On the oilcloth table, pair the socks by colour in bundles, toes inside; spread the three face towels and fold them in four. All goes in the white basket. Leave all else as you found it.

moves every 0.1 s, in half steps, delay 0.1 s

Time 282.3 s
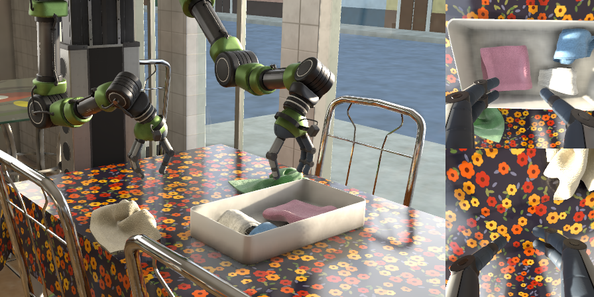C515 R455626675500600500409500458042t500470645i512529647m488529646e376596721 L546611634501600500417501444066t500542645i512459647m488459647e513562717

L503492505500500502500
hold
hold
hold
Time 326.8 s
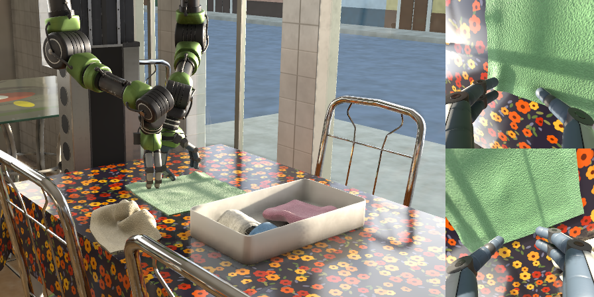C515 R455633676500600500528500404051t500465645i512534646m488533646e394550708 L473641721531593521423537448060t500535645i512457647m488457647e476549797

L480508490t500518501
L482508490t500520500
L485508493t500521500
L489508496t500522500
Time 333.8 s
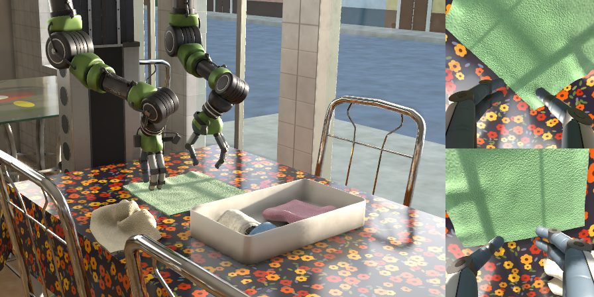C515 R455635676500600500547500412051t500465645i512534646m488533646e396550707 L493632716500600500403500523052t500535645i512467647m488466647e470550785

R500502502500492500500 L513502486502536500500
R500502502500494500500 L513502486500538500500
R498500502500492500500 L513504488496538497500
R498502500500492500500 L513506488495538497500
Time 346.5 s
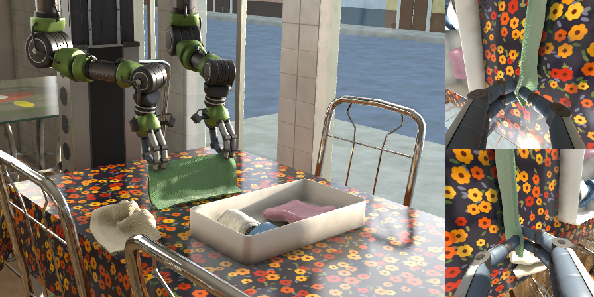C515 R458623671526589462551454427001t500494644i512512646m488511647e377551719 L505623702525589462449546573001t500506644i512487647m488490645e469550791

R474538537504500501500 L473538539
R474538537504500503500 L474538537504500503500
R474540537504500503500 L476538538504500503500
R471540539505500503500 L475538540505500503500
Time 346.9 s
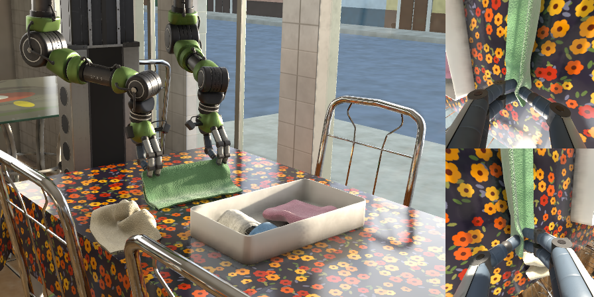C515 R455629676525590463551456427001t500494644i512512646m488511647e374550720 L501629708525589463448545573001t500506644i512487647m488490645e468549794

R471538539505500503500 L475538540505500503500
R471538539507500504500 L473538539505500505500
R473536539507498506500 L473536539507500506500
R474530537507500506500 L473532539507500506500
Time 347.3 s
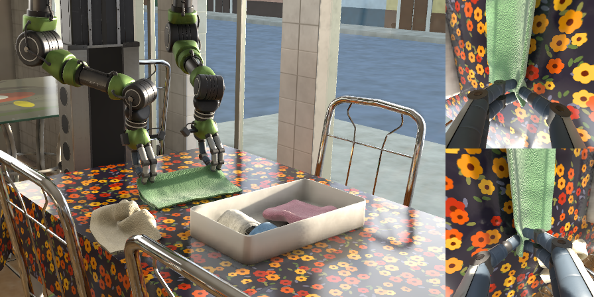C515 R450636683523591466552459425001t500494644i512512646m488511647e371550720 L496636714523591466447541574001t500506644i512487647m488490645e468549797

R474524535507500506500 L476524536507500506500
R477516532507500504500 L479516530507500504500
R482512525507500504500 L484510525505500503500
R488506516 L490506516
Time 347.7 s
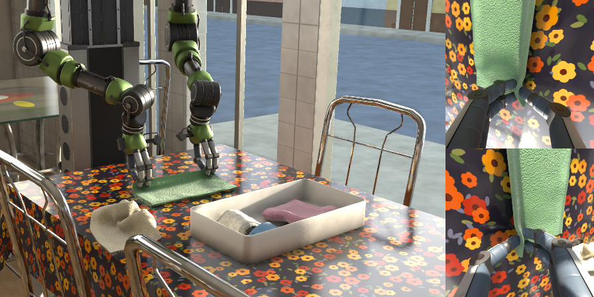C515 R446640689520593470554464424001t500494644i512512646m488511647e369550721 L492640720520593470446537576001t500506644i512487647m488490645e468548800

hold
hold
hold
R498498502 L499498504t500477486m500517492
R497498504t500514492i500489495m500489494 L497496504t500487492i500514493m500509495
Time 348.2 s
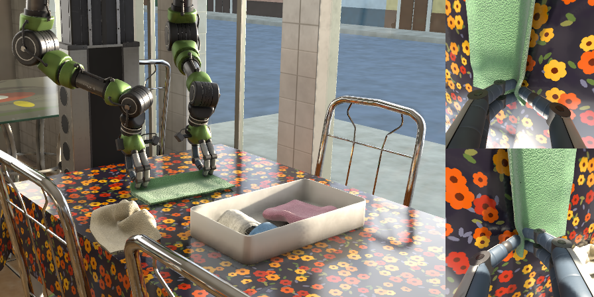C515 R445641691519594472554466423001t500494644i512512646m488511647e369550721 L491641722520594471446535576001t500506644i512487647m488490645e468548801

R495496505t500492499i500506499m500506499 L497496505t500509500i500496498m500492500
R495496505t500476501i500518500m500519500 L497496505t500524501i500483499m500480501
R495496505t500473502i500520501m500521501 L497496505t500526502i500481500m500479502
R497496505 L497496505i500484501
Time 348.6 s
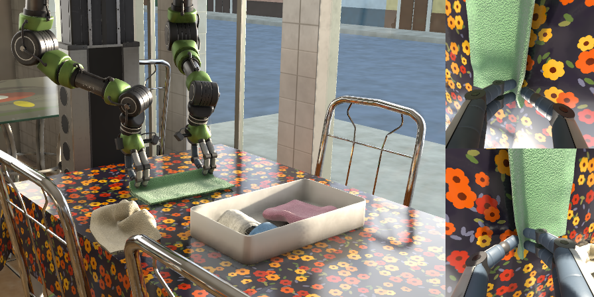C515 R444641691519594472554466423013t500486644i512517645m488516646e368549721 L491641723520594471446535576014t500514644i512484646m488484645e467548801

R497496505t500492500i500506500m500507500 L495496505t500508500i500493500m500493500
R497496505t500499500 L495496505t500502500i500498500m500498500
R497496505 L495496505
R497496505 L497496505t500499500
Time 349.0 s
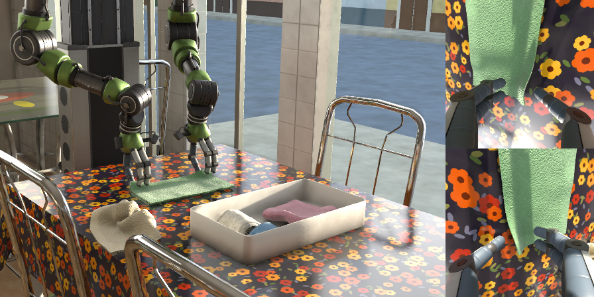C515 R444640692519594472554466423047t500467646i512531646m488531647e367549721 L490640724520594471446535576047t500533645i512469646m488469647e467547802

R497496505 L497496505
R497496505 L497496505
R495496505 L497496505
L495496503
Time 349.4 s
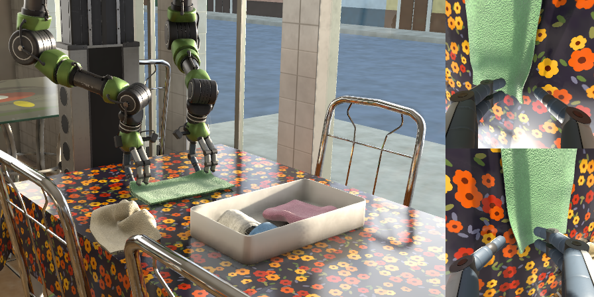C515 R443640693519594472554466423046t500468646i512531646m488531647e366549721 L490640724520594471446535576046t500532645i512469646m488468647e467547803

R497498504
L498498502
hold
hold
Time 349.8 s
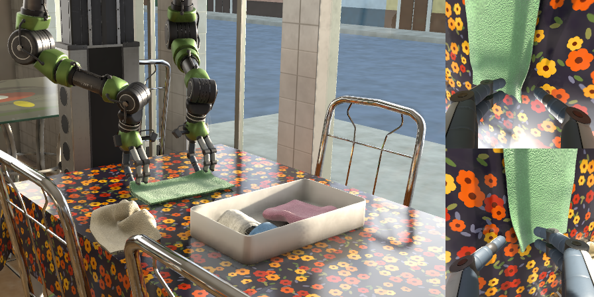C515 R443639694519594472554466423046t500468646i512531646m488531647e366549721 L489639725520594471446535577046t500532645i512469646m488468647e467547804

L500500500
R498496500 L500496500502500500500t500505500i500495500m500496500
R496482501500502500500 L498482502504496503500t500513500i500487500m500488500
R493464503502508498500 L495464503505492507500m500488500
R490450500507516497500 L493456503508482512500
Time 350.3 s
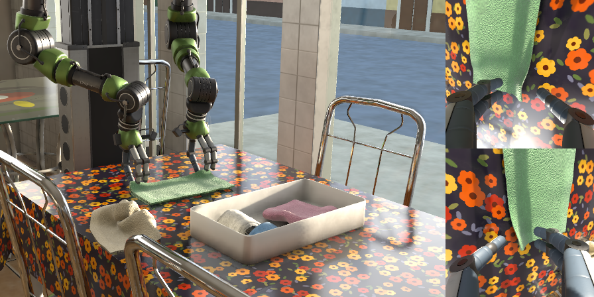C515 R442638694519594472553466423046t500468646i512531646m488531647e365549722 L489638725519594472445534576061t500540645i512462646m488462647e467547804

R485446493509524496500 L492458500509474514500
R484452480511528494500 L493468494509468516500
R486460468510532492500 L492476488507464516500
R486468458510534492500 L495484483505464513500
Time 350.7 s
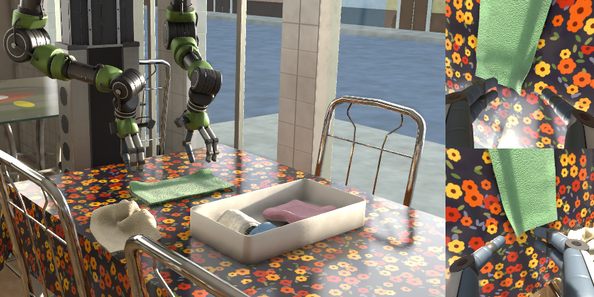C515 R440629692518595474541469414046t500468646i512531646m488531647e362548725 L488631725514597480431525568071t500545645i512456646m488456647e466547803

R488472450508536491500 L494488480505462513500
R489476445508536491500 L494490478504462511500
R490478441506536489500 L495492476504462511500
R491482437506538489500 L495494476502462511500
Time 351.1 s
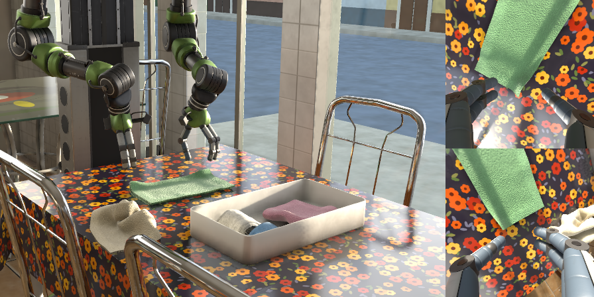C515 R438624683518595476520473406046t500468646i512531646m488531647e363548729 L487629721511598486416517551071t500545645i512456646m488456647e466548799

R492484433504538491500 L493494474500462510500
R494486433506538491500 L493494474500462510500
R494488433504538491500 L491496476500462508500
R496488434504538491500 L491498476500462508500
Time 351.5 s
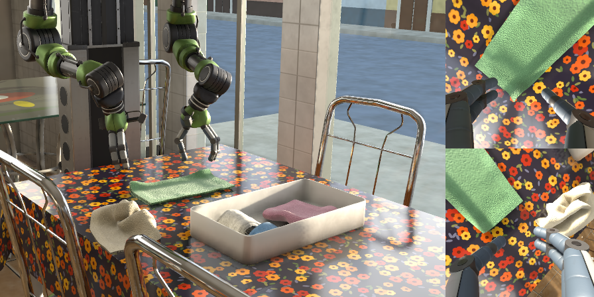C515 R437621671518595476496476403046t500468646i512531646m488531647e369548731 L486628717508599489405511530071t500545645i512456646m488456647e467549796

R497490436504538491500 L491498476499462506500
R499490438506538491500 L491498476499462506500
R500492441506538491500 L489500475501462506500
R502492441506538491500 L487504475501462506500
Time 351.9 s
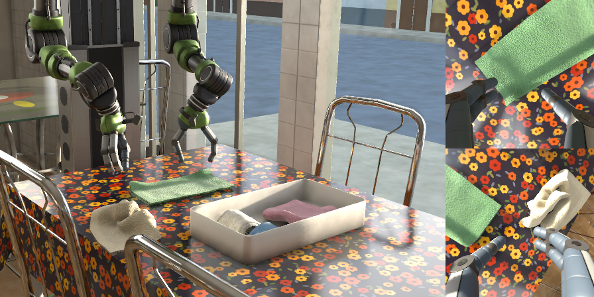C515 R436620660518595475473480406046t500468646i512531646m488531647e374549729 L484628712507599491401507507071t500545645i512456646m488456647e468549795

R504492442506538493500 L485506474501462506500
R504492442506538491500 L485508474501464504500
R506492440506538491500 L485508474503464505500
R506494440506536491500 L485510474503462505500
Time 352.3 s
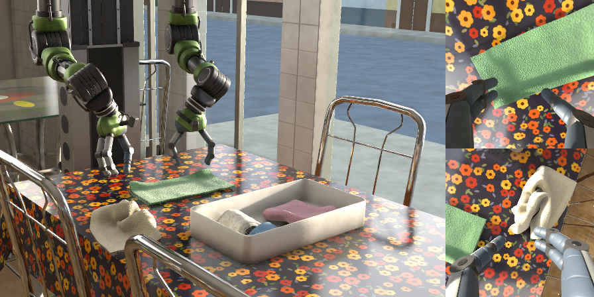C515 R437619649517595475451486414046t500468646i512531646m488531647e378550724 L482629708505600493401504484071t500545645i512456646m488456647e469549793

R509494439506536489500 L483512472503462507500
R508494440504536489500 L483516472503462507500
R508494440504538489500 L481516474505464507500
R510494443504536491500 L481516475505466505500
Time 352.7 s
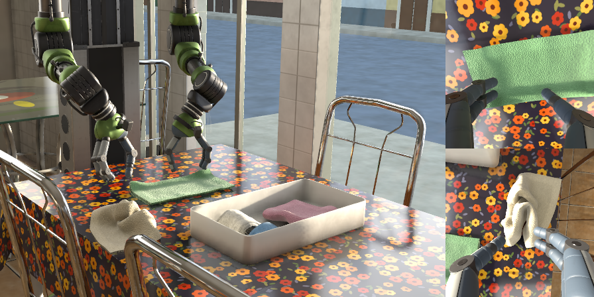C515 R439618637517595474430493429046t500468646i512531646m488531647e383551717 L478632702502600497409501460071t500545645i512456646m488456647e471550790

R511496449506532491500 L483514476503470505500
R509498459504524493500 L486514481504476503500
R507498469504518493500 L491510486502482502500
R504498482
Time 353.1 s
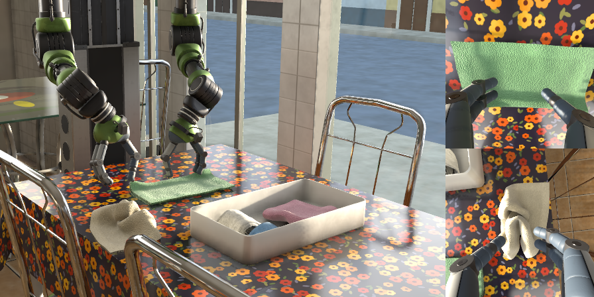C515 R441617629517595475420499440046t500468646i512531646m488531647e384551712 L476634699500600500415500447071t500545645i512456646m488456647e472550788

R501498494500506498500 L496502497500494502500
L498500500500498500500
L500498502
hold
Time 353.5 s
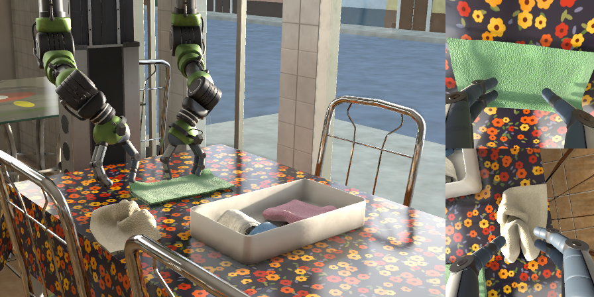C515 R441617628517595475417500444046t500468646i512531646m488531647e385551711 L475635698500600500417500443071t500545645i512456646m488456647e472550787

hold
hold
L500504502
L500510502
L498518502
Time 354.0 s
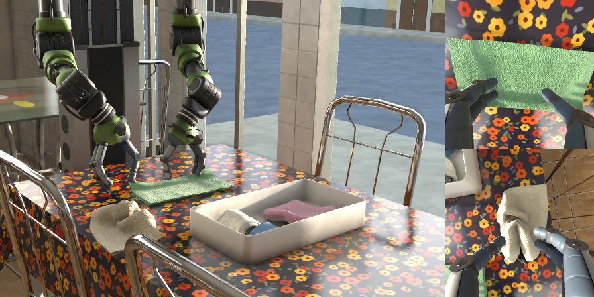C515 R441617628517595474417500444046t500468646i512531646m488531647e385551711 L476635698500600501417500444071t500545645i512456646m488456647e472550787

L498524502
L498528502
L498528500498500500500
L498522502
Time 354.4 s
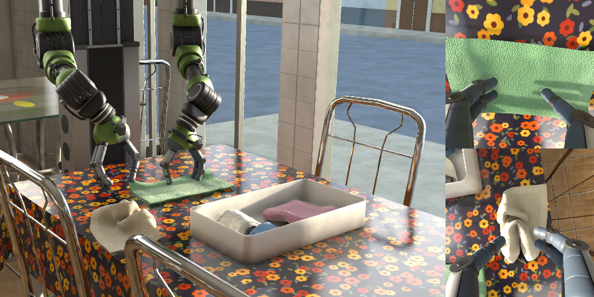C515 R441617628517595474417500444046t500468646i512531646m488531647e385551711 L475639698500600501417500444071t500545645i512456646m488456647e472551786

L498516502
hold
hold
hold
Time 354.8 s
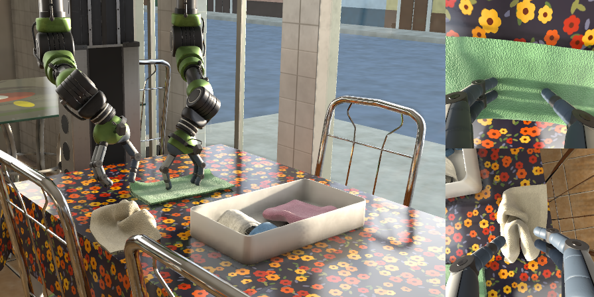C515 R441617628517595474417500444046t500468646i512531646m488531647e385551711 L475642698500600500417500444071t500545645i512456646m488456647e473551785

hold
L500502502
L500504502
L500506502
L500506502
hold
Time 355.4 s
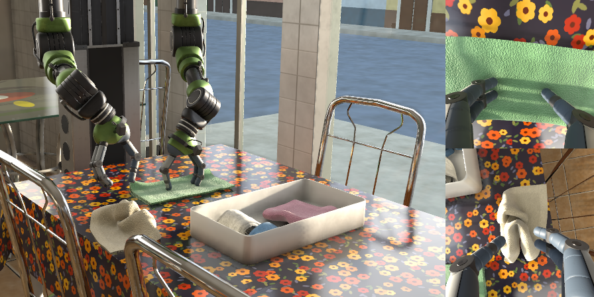C515 R441617628517595474417500444046t500468646i512531646m488531647e385551711 L475643698500600500417500444071t500545645i512456646m488456647e473551784

L500504502
Li500500501
Lt500501501
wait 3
Lt500497500i500504500m500504500
Lt500496500i500505500m500505500
hold
Lt500496500i500505500m500505500
Lt500496500i500505500m500505500
Lt500495500i500505500m500505500
Li500505500m500505500
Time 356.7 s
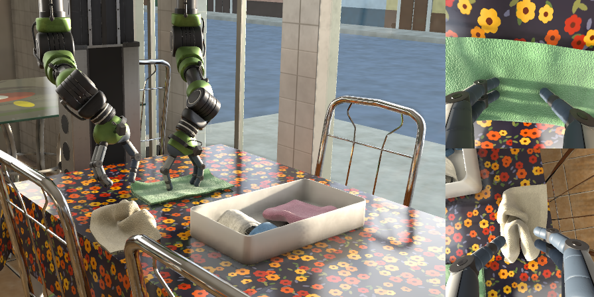C515 R441617628517595474417500444046t500468646i512531646m488531647e385551711 L475643698500600500417500444064t500541646i512460647m488461646e473551784

Lt500495500i500505500m500505500
Lt500495499i500505500m500505500
Lt500495499i500505500m500505500
L500504502t500495500i500505500m500505500
Lt500495500i500505500m500505500
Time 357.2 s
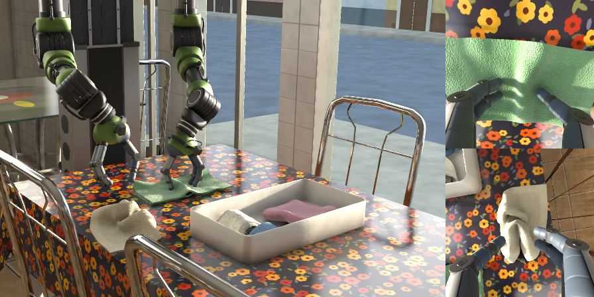C515 R441617628517595474417500444046t500468646i512531646m488531647e385551711 L475643698500600500417500444054t500536645i512464647m488465646e473551784

Lt500495500i500505500m500505500
Lt500495500i500505500m500505500
Lt500495500i500505500m500505500
Lt500495500i500505500m500505500
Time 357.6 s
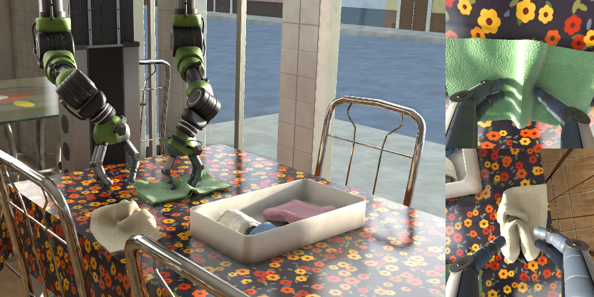C515 R441617628517595474417500444046t500468646i512531646m488531647e385551711 L475643697500600500417500444046t500531645i512468647m488469646e473551784

Lt500495500i500505500m500505500
Lt500495500i500505500m500505500
Lt500495500i500505500m500505500
Lt500495500i500505500m500505500
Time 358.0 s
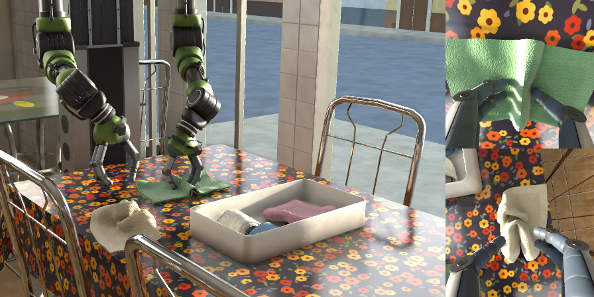C515 R441617628517595474417500444046t500468646i512531646m488531647e385551711 L475643697500600500417500444037t500526645i512472647m488473646e473551784

Lt500495500i500505500m500505500
Lt500495500i500505500m500505500
Lt500495500i500505500m500505500
Lt500495500i500505500m500505500
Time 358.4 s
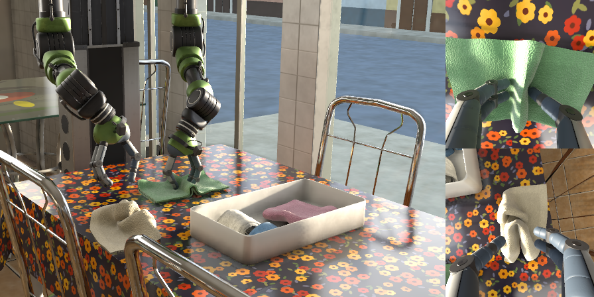C515 R441617628517595474417500444046t500468646i512531646m488531647e385551711 L475643697500600500417500444028t500522646i512476647m488477647e473551784

Lt500495500i500505500m500505500
Lt500495500i500505500m500505500
Lt500494500i500505500m500505500
Lt500494500i500505500m500505500
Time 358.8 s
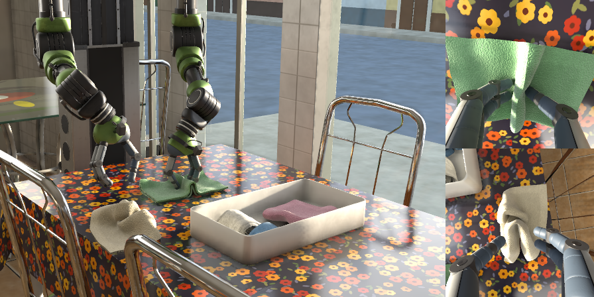C515 R441617628517595474417500444046t500468646i512531646m488531647e385551711 L475643697500600500417500444019t500517646i512480647m488481647e473551784

Lt500494500i500506500m500506500
Lt500494500i500506500m500506500
Lt500498499i500506499m500506499
L499504504i500507499m500507499
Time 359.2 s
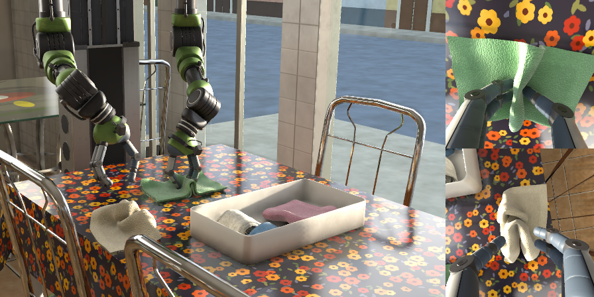C515 R441617628517595474417500444046t500468646i512531646m488531647e385551711 L475643697500600500417500444012t500513647i512484647m488484647e473551784

Li500507499m500507499
Lm500507499
Lt500498499i500507499m500501499
Lt500488495i500509496m500509496
Lt500479490i500516493m500517493
Lt500471484i500522489m500523489
Li500520490m500521490
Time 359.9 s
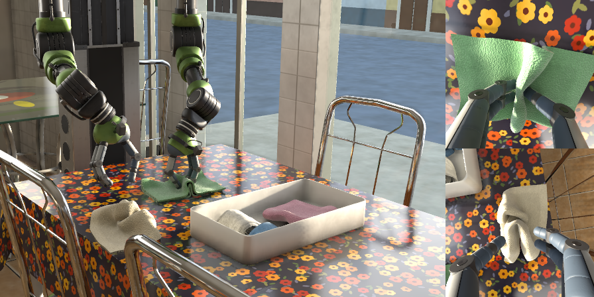C515 R441617628517595474417500444046t500468646i512531646m488531647e385551711 L475643697500600500417500444006t500513645i512489646m488489646e473551784

hold
hold
hold
L500504502
hold
hold
L499504504
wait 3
L500506502
hold
L500504502
hold
hold
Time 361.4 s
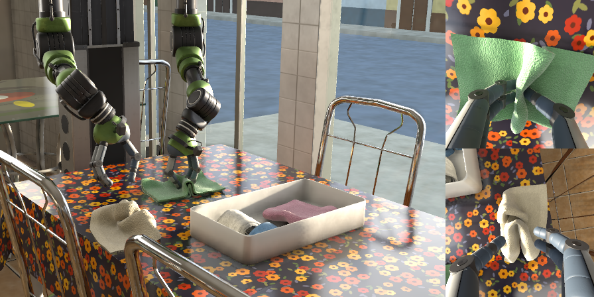C515 R441617628517595474417500444046t500468646i512531646m488531647e385551711 L475643697500600500417500444005t500512645i512490646m488490646e473551784

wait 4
L499490504
L499472504
L500448502
R500498502 L500428500
